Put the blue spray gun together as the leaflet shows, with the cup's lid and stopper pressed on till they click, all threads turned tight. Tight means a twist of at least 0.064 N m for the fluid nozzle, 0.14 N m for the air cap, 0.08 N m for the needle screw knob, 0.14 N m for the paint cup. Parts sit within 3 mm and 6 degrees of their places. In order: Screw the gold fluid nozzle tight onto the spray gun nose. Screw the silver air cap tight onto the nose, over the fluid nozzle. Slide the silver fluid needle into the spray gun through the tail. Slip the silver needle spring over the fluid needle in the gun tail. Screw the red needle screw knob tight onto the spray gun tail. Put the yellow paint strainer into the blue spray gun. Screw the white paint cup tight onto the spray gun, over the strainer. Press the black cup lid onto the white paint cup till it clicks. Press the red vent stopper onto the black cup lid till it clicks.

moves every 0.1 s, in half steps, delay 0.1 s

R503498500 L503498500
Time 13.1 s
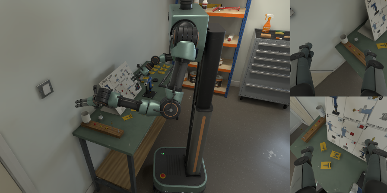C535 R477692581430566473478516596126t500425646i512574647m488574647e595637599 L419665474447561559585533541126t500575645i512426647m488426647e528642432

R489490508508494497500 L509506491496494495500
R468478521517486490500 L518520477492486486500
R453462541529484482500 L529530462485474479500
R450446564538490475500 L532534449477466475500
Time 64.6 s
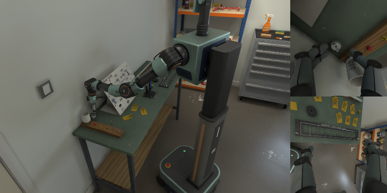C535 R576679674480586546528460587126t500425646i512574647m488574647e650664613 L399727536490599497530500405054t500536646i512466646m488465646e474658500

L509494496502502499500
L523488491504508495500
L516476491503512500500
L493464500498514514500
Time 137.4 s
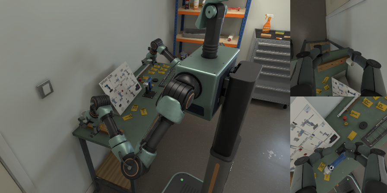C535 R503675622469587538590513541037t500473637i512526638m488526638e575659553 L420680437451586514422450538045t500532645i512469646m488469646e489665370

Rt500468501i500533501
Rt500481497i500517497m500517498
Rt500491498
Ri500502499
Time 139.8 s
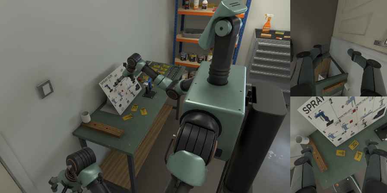C535 R460675549462587531579514559126t500425646i512574646m488574647e545659497 L418680351449586504416450521045t500532645i512469646m488469646e500665300

hold
hold
hold
R500502493504486495500t500504500i500495500m500496500
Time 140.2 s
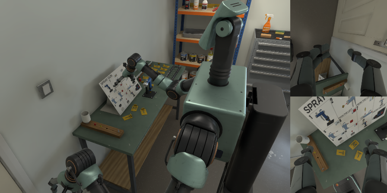C535 R460675549462587531579513559126t500425646i512574646m488574647e545659497 L418680351449586504416450521045t500532645i512469646m488469646e500665300

R498508484509470489500t500512500i500488500m500488500
R496514478515454484500i500488500
R494518475519446481500t500510499i500489499m500490499
R492520471520440480500t500507500i500489500m500490500
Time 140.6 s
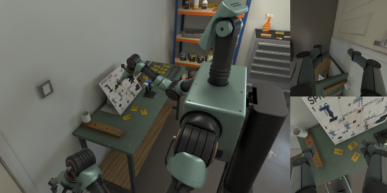C535 R460677547463588529567504574112t500435646i512563647m488564647e545660496 L418680351449586504416450521045t500532645i512469646m488469646e500665300

R493518470523436481500t500506500i500488500m500489500
R494518468523434481500t500506500i500487500m500488500
R494516468524436482500t500506500i500488500m500489500
R491516467524434485500t500507500i500488500m500489500
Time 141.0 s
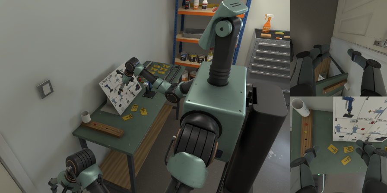C535 R458681540463589526528484595091t500443646i512550647m488551647e544662492 L418680351449586504416450521045t500532645i512469646m488469646e500665300

R494516468525434487500t500508500i500488500m500489500
R494518468525436487500t500509500i500488500m500488500
R494518465526434488500t500509500i500488500m500488500
R494516468526434488500t500509500i500488500m500488500
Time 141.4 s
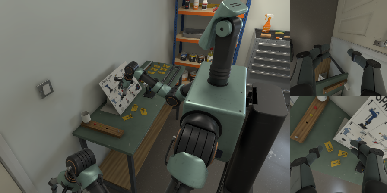C535 R455685533461589524480466592069t500451646i512536647m488539647e544665487 L418680351449586504416450521045t500532645i512469646m488469646e500665300

R495518466527436490500t500509500i500488500m500488500
R494520465526434491500t500511500i500489500m500487500
R496520464526434491500t500512500i500495500m500494500
R495520466526434491500t500512500i500496500m500494500
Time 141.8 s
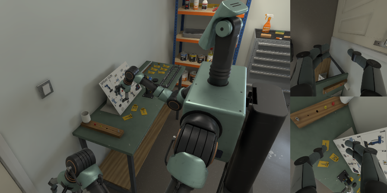C535 R454689526457588522439454564044t500462646i512522647m488524647e546669483 L418680351449586504416450521045t500532645i512469646m488469646e500665300

R496520468526434491500t500513500
R496520468526432491500t500502499m500497499
R498522467526434491500t500504498i500495499m500494498
R497522465525434490500t500502500i500499500m500499500
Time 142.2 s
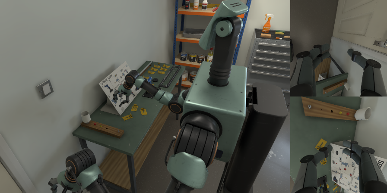C535 R452694519454587516415451520026t500476646i512519647m488519647e547671479 L418680351449586504416450521045t500532645i512469646m488469646e500665300

R496520468522434489500t500506499i500498499m500497499
R496518468522434489500t500508499i500497499m500497499
R498520470522432489500t500502500i500502500m500501500
R498520470521432487500i500501500m500501500
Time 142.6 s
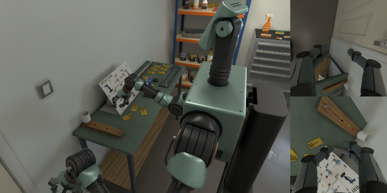C535 R451698512454588509414459470019t500480645i512516646m488516646e546672476 L418680351449586504416450521045t500532645i512469646m488469646e500665300

R498518470519432489500t500499501i500503501m500503501
R496516468517430490500
R498514467515430489500
R499514468515432489500
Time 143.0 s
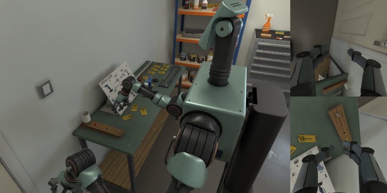C535 R450703505460591500437472427020t500481645i512518646m488517646e543671474 L418680351449586504416450521045t500532645i512469646m488469646e500665300

R499514468513430491500
R499514468511430492500
R501514467510430493500
R501516467508432494500
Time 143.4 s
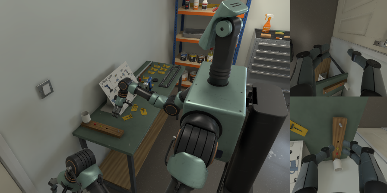C535 R449706498469595490479483404020t500481645i512518647m488518646e539669472 L418680351449586504416450521045t500532645i512469646m488469646e500665300

R501520467507434493500
R501530474504446495500
R501540482502462496500
R502544493502482499500
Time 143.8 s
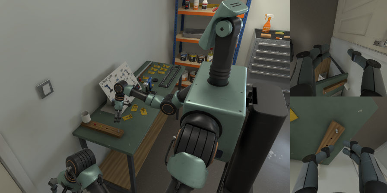C535 R449711492480596483524488404020t500481645i512518647m488518646e534666470 L418680351449586504416450521045t500532645i512469646m488469646e500665300

R502540499500494500500
R506526501
R504508502
hold
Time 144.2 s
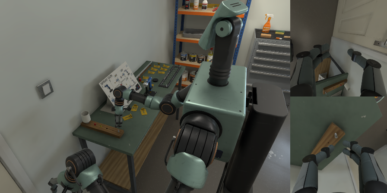C535 R449720490482597481532488406020t500481645i512518647m488518646e533665470 L418680351449586504416450521045t500532645i512469646m488469646e500665300

hold
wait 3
R501496502
hold
hold
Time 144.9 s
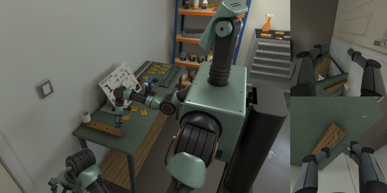C535 R449720491482597481532488406020t500481645i512518647m488518646e533665470 L418680351449586504416450521045t500532645i512469646m488469646e500665300

hold
R502518499
R500538500498500501500
R502548499
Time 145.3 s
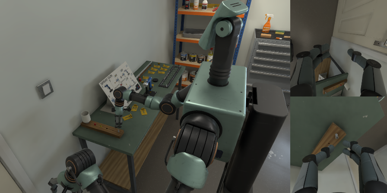C535 R449722491482597481532488406020t500481645i512518647m488518646e533665470 L418680351449586504416450521045t500532645i512469646m488469646e500665300

R501542502
R503536500
R503526500
hold
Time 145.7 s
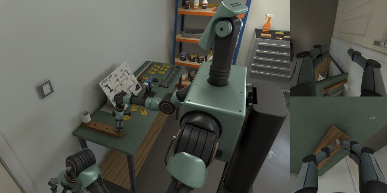C535 R449731491482596481532487406020t500481645i512518647m488518646e532665471 L418680351449586504416450521045t500532645i512469646m488469646e500665300

R502502499
hold
Rt500504500i500496500m500497500
Rt500505500i500495500m500496500
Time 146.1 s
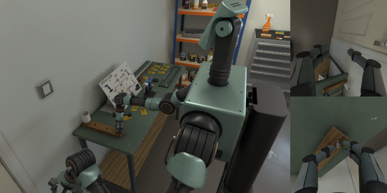C535 R449732491482596481532487406020t500481645i512518647m488518646e532664471 L418680351449586504416450521045t500532645i512469646m488469646e500665300

Ri500495500m500496500
Rt500505500i500495500m500496500
Rt500505500i500495500m500496500
Ri500495500m500496500
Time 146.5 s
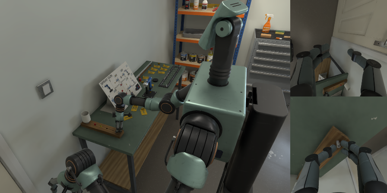C535 R449732491482596481532487406009t500487645i512512647m488513646e532664471 L418680351449586504416450521045t500532645i512469646m488469646e500665300

Rt500505500i500495500m500496500
Rt500499500i500499500m500496500
Rt500499500m500495500
Rm500495500
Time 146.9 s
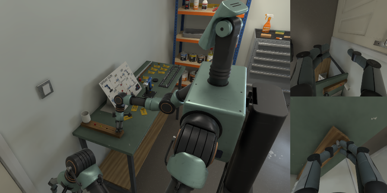C535 R449732490482596481532487406003t500489646i512510647m488509646e532664471 L418680351449586504416450521045t500532645i512469646m488469646e500665300

Rt500503499i500497499m500500499
Rt500506498i500495498m500499499
hold
Ri500495498
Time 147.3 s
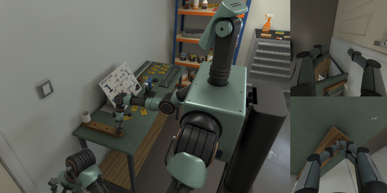C535 R449732490482596481532487406001t500490645i512509647m488506646e532664471 L418680351449586504416450521045t500532645i512469646m488469646e500665300

hold
Rt500503499i500494498
hold
R503494500
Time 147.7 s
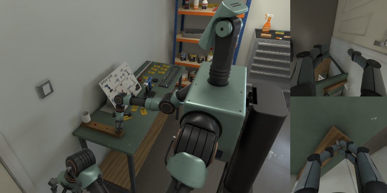C535 R449732490482596481532487406000t500490645i512509647m488506646e532664471 L418680351449586504416450521045t500532645i512469646m488469646e500665300

R503480500
R503464500
R503456500
R503452500501502502500
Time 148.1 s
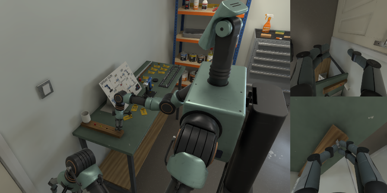C535 R449728491482596481532487406000t500490645i512509647m488506646e533665471 L418680351449586504416450521045t500532645i512469646m488469646e500665300

R504452499502510506500
R509448496501522509500
R516434491501532512500
R522422489499538513500
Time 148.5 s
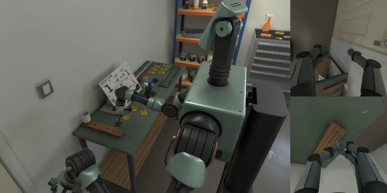C535 R450717490475596485522490403000t500490645i512509647m488506646e536668469 L418680351449586504416450521045t500532645i512469646m488469646e500665300

R525416487494538509500
R526416488489536505500
R521432492489528505500
R518454494492520503500
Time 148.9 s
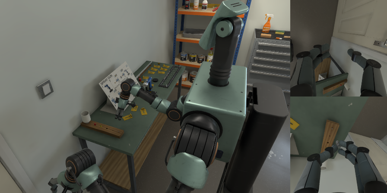C535 R454700488466593488496486401000t500490645i512509647m488506646e542673465 L418680351449586504416450521045t500532645i512469646m488469646e500665300

R512476496496510501500
hold
R503498500
hold
hold
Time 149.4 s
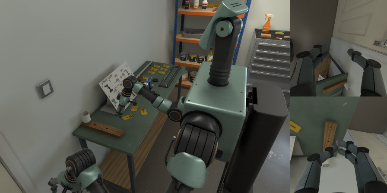C535 R456696487464593488490484402000t500490645i512509647m488506646e544674465 L418680351449586504416450521045t500532645i512469646m488469646e500665300

B501497500
B503491500
B505484500
B506477500
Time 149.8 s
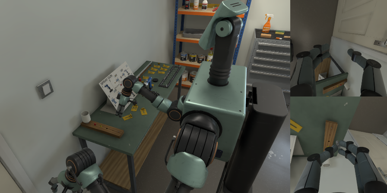C535 R456696489464593489490484402000t500490645i512509647m488506646e544674466 L418680352449586504416450521045t500532645i512469646m488469646e500665302

R503500508498500501500 B508471500
B510464500
B512460500
B514454500
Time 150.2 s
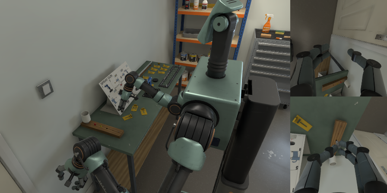C535 R458696503464592488490484402000t500490645i512509647m488506646e546674479 L420680366449586504416450521045t500532645i512469646m488469646e502665314

B515450501
R503500500 B516444501
B517440500
B519436500
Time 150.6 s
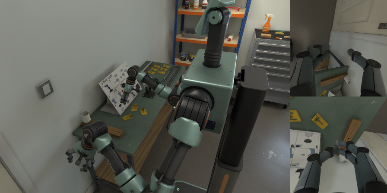C535 R460696525464592488490484402000t500490645i512509647m488506646e548674500 L423680388449586504416450521045t500532645i512469646m488469646e505665335

B519434500
B520431500
B520430500
B521429500
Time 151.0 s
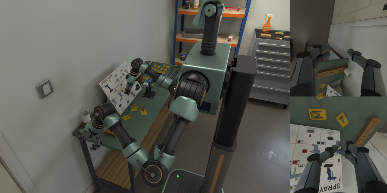C535 R464696554464592488490483402000t500490645i512509647m488506646e552674529 L427680418449586504416450521045t500532645i512469646m488469646e509665364

B522427500
B521428500
B521428500
B520429500
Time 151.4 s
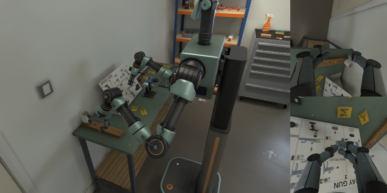C535 R468696586464592488490483402000t500490645i512509647m488506646e556674560 L431680449449586504416450521045t500532645i512469646m488469646e512665395

B520432501
B519435501
B519438500
B517441500
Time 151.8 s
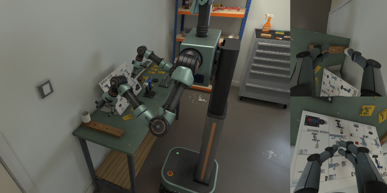C535 R472696615464592488490483402000t500490645i512509647m488506646e560674590 L435679479449586504416450521045t500532645i512469646m488469646e517665425

B516444500
B514450500
R503496498 B513455500
B512461500
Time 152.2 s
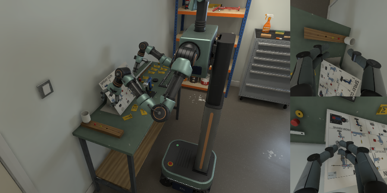C535 R475696639464592488490483402000t500490645i512509647m488506646e563674614 L438679503449586504416450521045t500532645i512469646m488469646e520665450

B510466500
B508471500
B506479500
B505485500
